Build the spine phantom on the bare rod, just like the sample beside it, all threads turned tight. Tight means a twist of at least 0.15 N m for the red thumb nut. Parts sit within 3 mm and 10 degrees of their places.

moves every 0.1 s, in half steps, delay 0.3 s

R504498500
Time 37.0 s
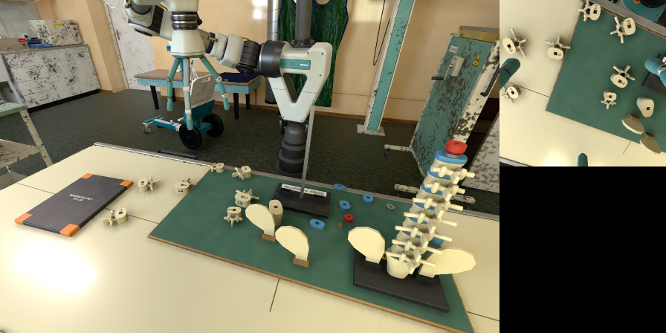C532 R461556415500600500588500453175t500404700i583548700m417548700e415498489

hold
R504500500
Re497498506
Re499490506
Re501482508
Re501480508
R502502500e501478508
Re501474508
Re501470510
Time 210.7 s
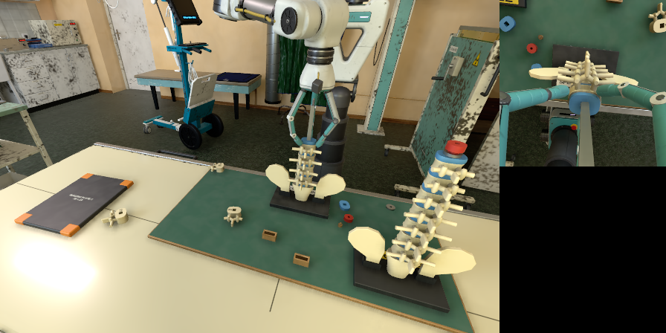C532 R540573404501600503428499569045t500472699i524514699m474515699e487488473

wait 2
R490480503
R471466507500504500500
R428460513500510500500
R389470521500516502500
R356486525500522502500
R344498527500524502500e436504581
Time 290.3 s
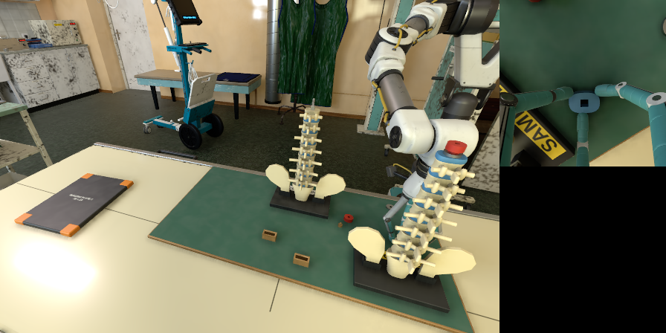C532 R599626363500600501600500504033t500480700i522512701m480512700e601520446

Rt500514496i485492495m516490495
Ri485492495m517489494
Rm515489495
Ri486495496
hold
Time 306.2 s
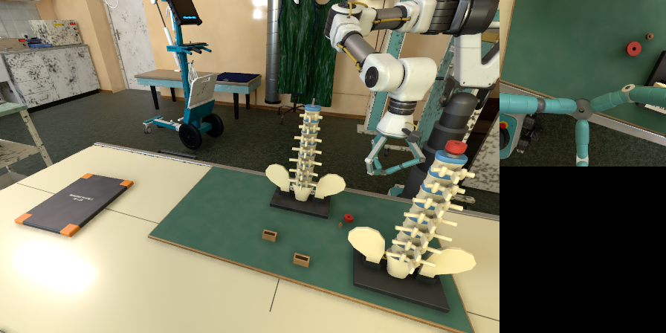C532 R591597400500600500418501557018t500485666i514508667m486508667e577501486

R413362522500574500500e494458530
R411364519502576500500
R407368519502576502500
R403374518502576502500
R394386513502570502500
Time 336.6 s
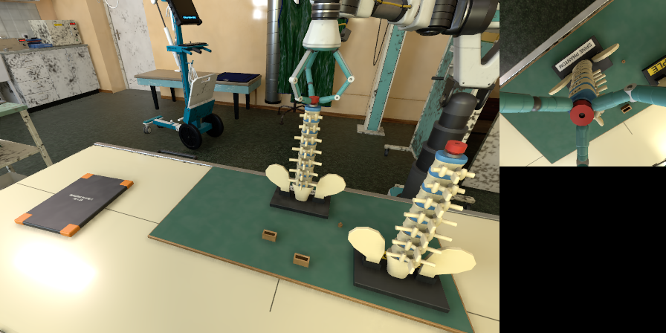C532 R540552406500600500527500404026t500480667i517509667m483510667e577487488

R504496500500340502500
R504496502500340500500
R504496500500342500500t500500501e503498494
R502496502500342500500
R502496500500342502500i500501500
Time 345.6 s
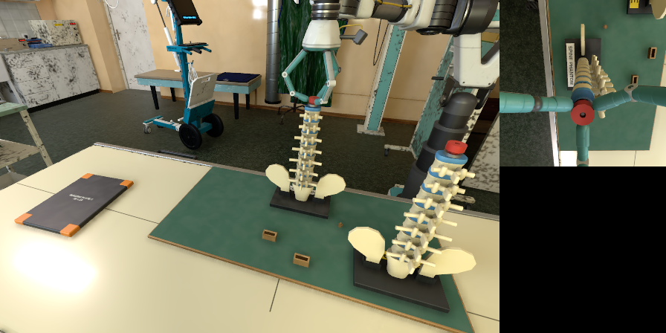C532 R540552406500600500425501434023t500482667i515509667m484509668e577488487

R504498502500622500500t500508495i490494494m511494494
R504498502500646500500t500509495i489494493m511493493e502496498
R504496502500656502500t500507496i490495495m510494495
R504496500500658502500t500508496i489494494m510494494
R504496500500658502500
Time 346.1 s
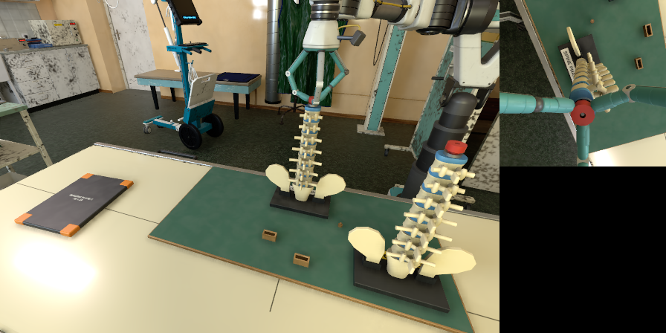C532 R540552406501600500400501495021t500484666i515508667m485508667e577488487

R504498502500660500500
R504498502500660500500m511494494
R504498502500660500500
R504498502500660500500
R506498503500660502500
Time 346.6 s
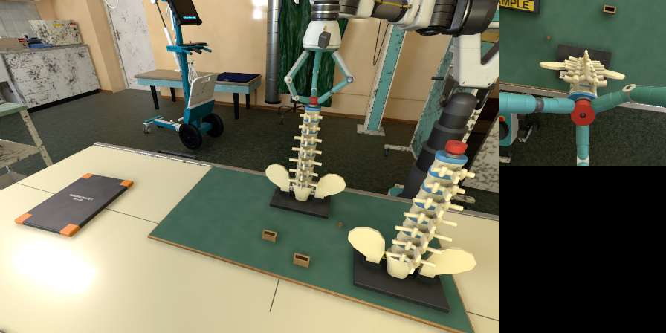C532 R540552406500600500450500587020t500484666i515508666m485508667e577488488

R506498501500660502500e502498500
R506498501500660502500
R504498500500660500500
R504498500500660500500
R504498500500660500500
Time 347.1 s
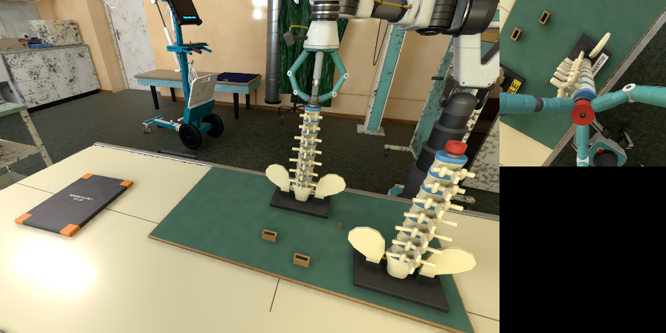C532 R540552406500600500546500589020t500484666i515508666m486508666e577487488

R504498500500660502500
R504500500500660502500
R504500500500660500500e502500496
R504500502500656500500i487497494m509492494
R504500500500634500500
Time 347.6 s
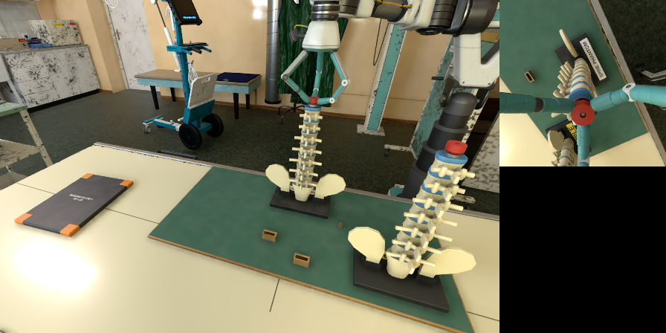C532 R540552406500600500600500499021t500484666i516507666m486510666e577487488

R504498500500604500500i486500495m507489495
R504498500500564500500
Ri486501495m505488495
hold
hold
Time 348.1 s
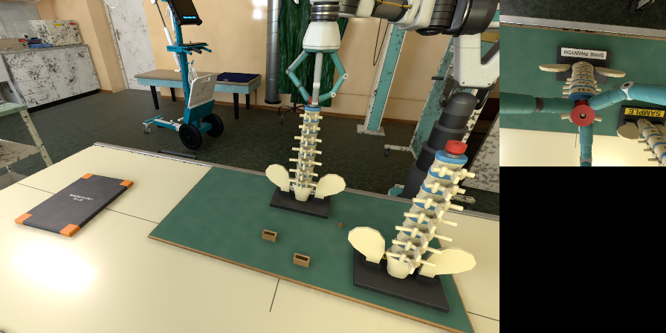C532 R540553406500600500564500423020t500484666i516505666m488511666e577487488

hold
R504498500500516500500i487502495m505486495
R504498500500530500500
R504498500500540500500
R502498500500542500500i487503495m505486495
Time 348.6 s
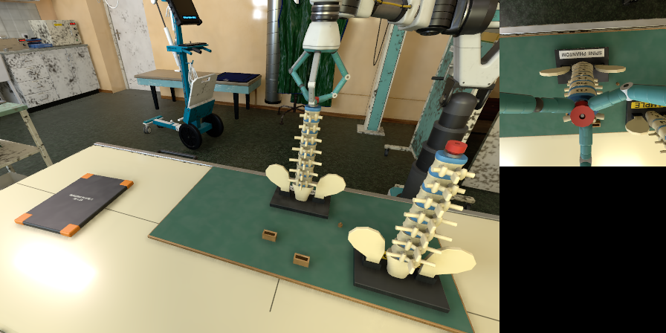C532 R540553406500600500559500420020t500483666i515505666m488511666e577487488

R502498500500532500500
hold
Ri491498496m504485495
hold
hold
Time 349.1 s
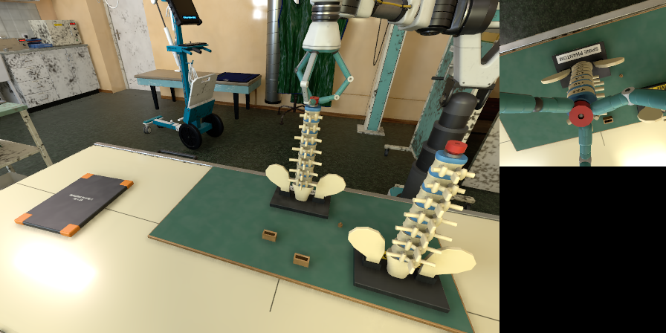C532 R540553406500600500539500408019t500483666i511510666m488511666e577487488

R502494502500500500500t500507496i493498497m504490496
R502494502500496500500t500502499i498499499m501496499
R502492502t500499500i500501500m499500500
R502488502500494500500t500499500i501501500m499500500
R503474504t500498500i501501500m498500500
R507456505t500498500i501501500m498500500
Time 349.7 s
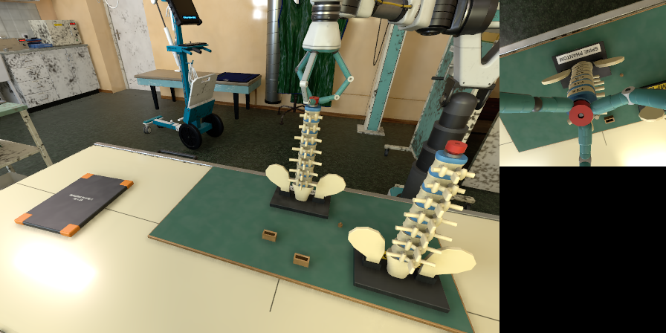C532 R540552406500600500540500409021t500481667i513509666m487511666e577487488

R518440514t500495500i506503500m494503500
R532434522t500494500i509504500m492503500
R546436536t500495501i508502501
R555440545m496500501
R557448545
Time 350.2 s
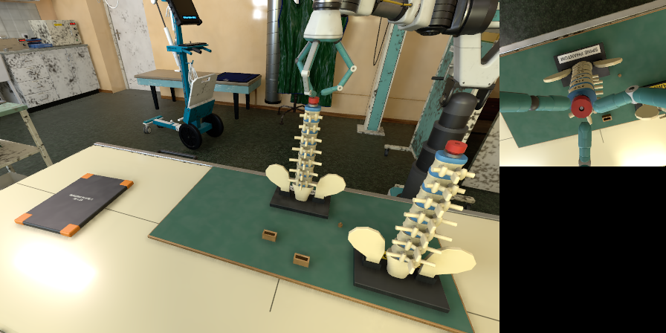C532 R542545407500600500542500409034t500476667i519513667m481514667e577484489

R550456538e495492540
R533472524e499490526
R519484512e501494512
hold
hold
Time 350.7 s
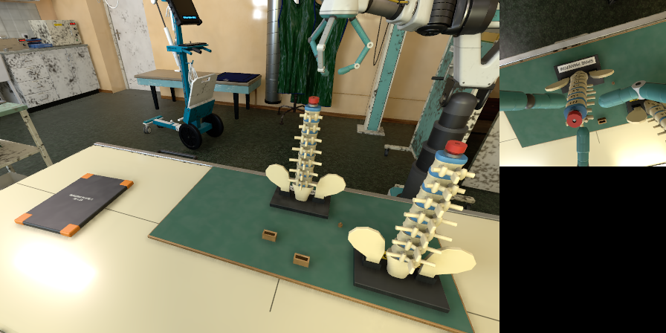C532 R551535415500600500542500409041t500473668i523513668m477514668e576482499

hold
hold
R499504496500484500500
R491510491500468500500
R480518483500450500500
R474522479500438502500
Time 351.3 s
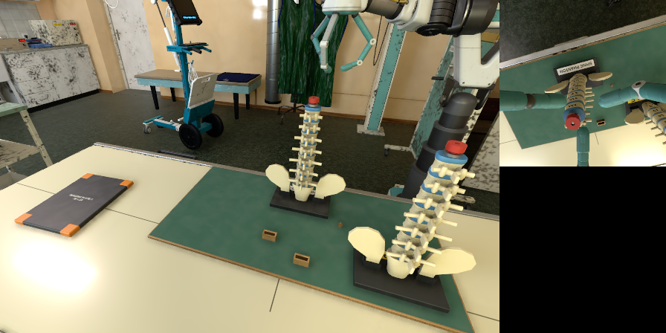C532 R552535415500600500542500409041t500473668i523513668m477514668e576482499

R473526476500430502500
R471526474500428502500
R471528474500426500500
R471526474500428500500
R474526479500434500500
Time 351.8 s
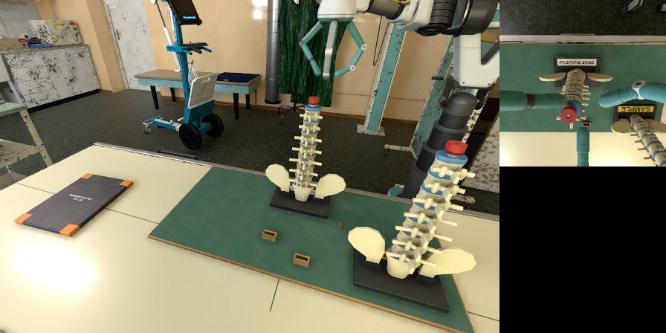C532 R547539411500600500572500431041t500473668i523513668m477514668e576483494

R480526483498444502500
R487530490498462502500
R495532495500478502500t500503500i498498500m502498500
R498534498t500502499i498498499m502498499
R502534500t500506497i493496497m507496497
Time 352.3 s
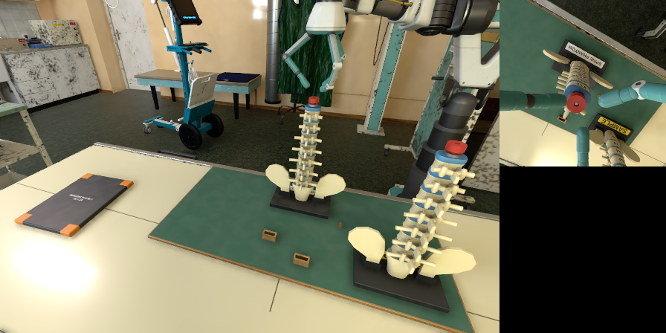C532 R541545407500600500595500470041t500473668i523513668m477514668e577485488

R504524500t500504500i496498500m504498500
R504512502t500504501i496498501m504498501
Rt500503502i497499502m503498502
Rt500504501i496498501m504498501
Rt500505500i496498500m504498500
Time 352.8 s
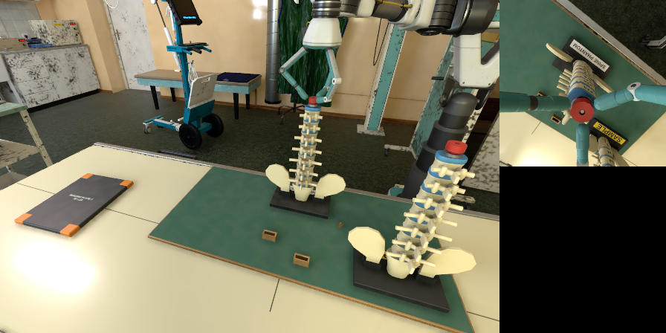C532 R540552406500600501597500476028t500479666i518510666m482510666e577487487

Rt500501499i499499499m501499499
Rt500505496i493496496m507496496
Rt500510493i488493492m512493492
Rt500513492i485491490m515491490
Ri486492491m514491491
Ri486492492
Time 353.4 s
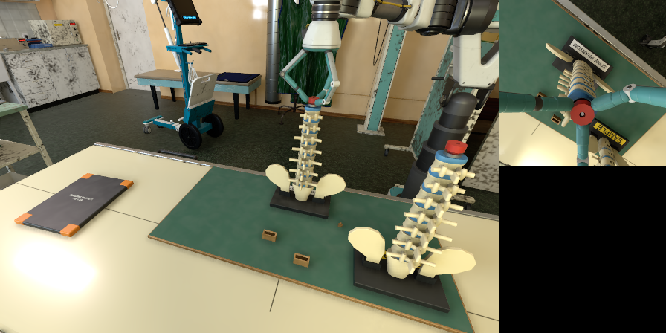C532 R540552406500600501597500476021t500483667i514508667m486508667e577487488

Rt500511494m514492492
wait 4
R506492503
hold
hold
R504492500498518500500
R504492500498536500500
R504494502500552500500
R506494503500558500500i485493492m512490492
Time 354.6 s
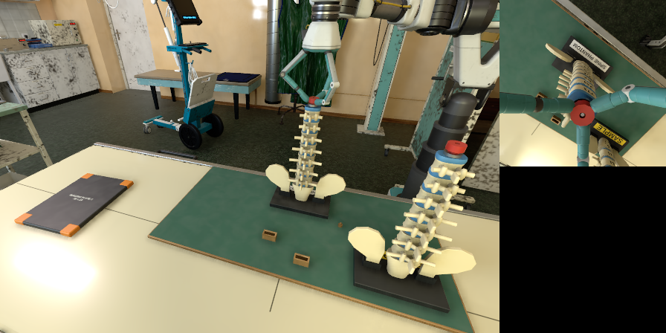C532 R540552406500600501597500475019t500484666i514508666m487508666e577487488

R506496503500560500500e502496496
R506496503500558502500i483496491m511488492
R504496500500542502500
R504496500t500511495i483499492m510485492
hold
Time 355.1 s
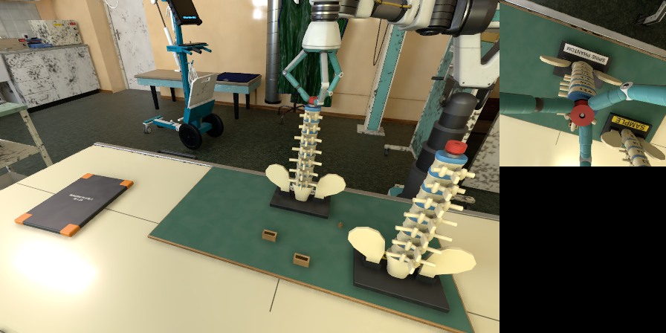C532 R540553406500600500581500441019t500484666i515504666m489512666e577487488

hold
Rm508483492
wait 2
R504496500500518500500t500513493i482497491m510481490
R504496500500536500500t500514492i481497490m511480489
R504496502500550500500t500515492i480497490
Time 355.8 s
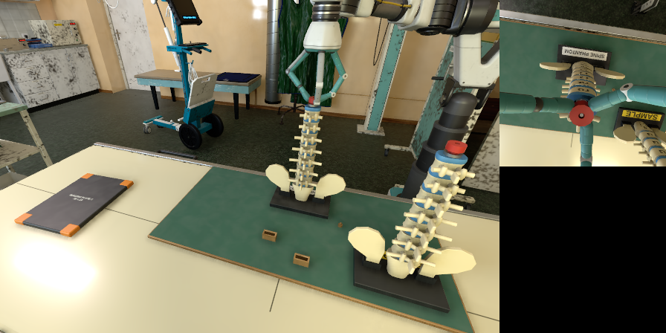C532 R540553406500600500574500433019t500483666i514506666m489511666e577486488

R504496502500552500500i480497489
R504496502500538500500m514484489
Rt500514492
hold
hold
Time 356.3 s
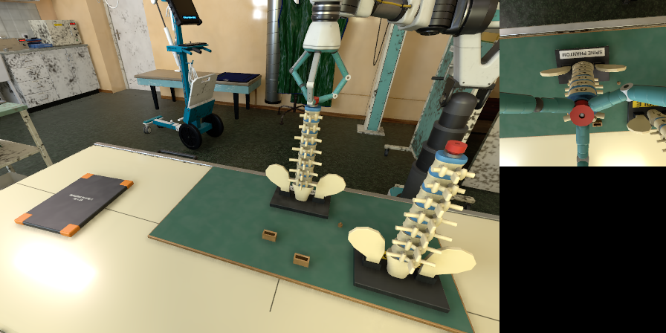C532 R540553406500600500554500416019t500484666i514506666m486508666e577486488

Ri479498489
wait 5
R504496502500500500500t500507496i489498495m508491495
R504494502500498500500t500501500i499500500m501500500
R504492502500496500500t500499500i500501500m499500500
R504490502500496500500t500498500i500501500m499500500
R506474503i501501500m498499500
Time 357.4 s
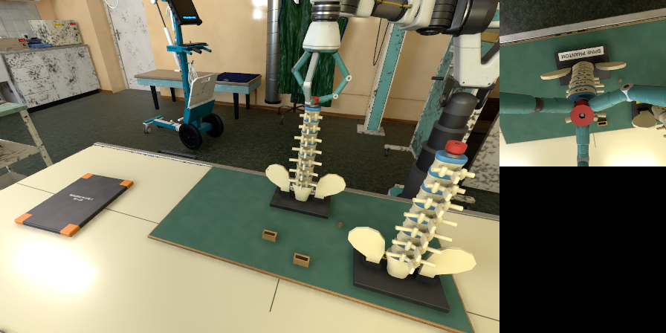C532 R540553406500600500552500415020t500483666i515506666m487509667e577486488

R507456505t500498499i502501499m498500499
R519440512t500492501i508506500m492504500
R529434524m492504500
R546436536t500495501i505505501m494503501
R555440545
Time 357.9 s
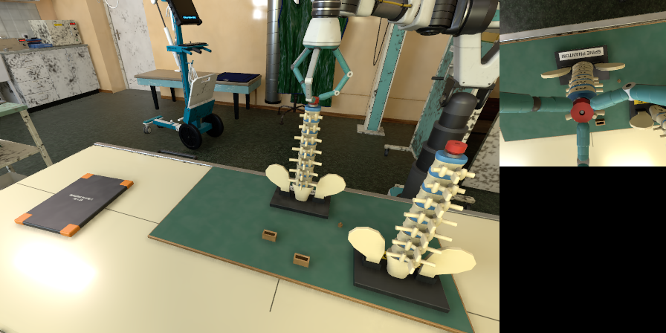C532 R540548406500600500554500416026t500480666i517507667m484510667e577485488

R557448545
R550458538
R533472524
R519484512
hold
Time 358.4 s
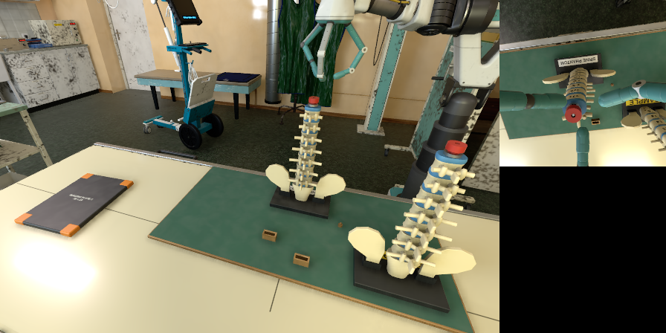C532 R550536414499600500554500416041t500473667i524513667m476514668e576482498

hold
hold
hold
R504498502
hold
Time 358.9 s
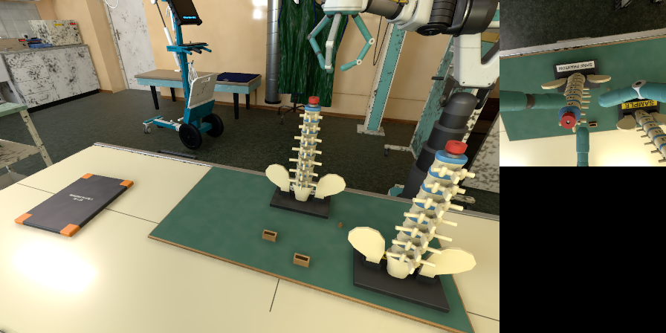C532 R552535415500600500554500416041t500473667i524513667m476514668e576482499

hold
hold
hold
hold
hold
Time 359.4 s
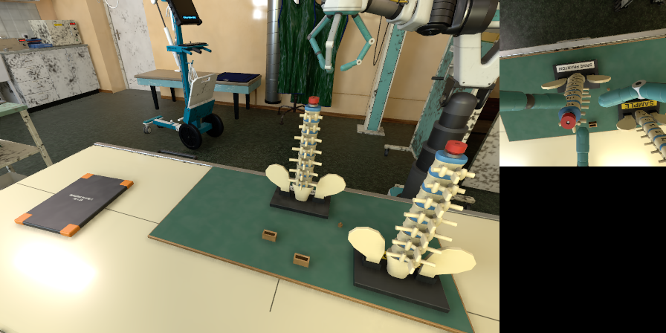C532 R552535415500600500554500416041t500473667i524513667m476514668e576482499

done
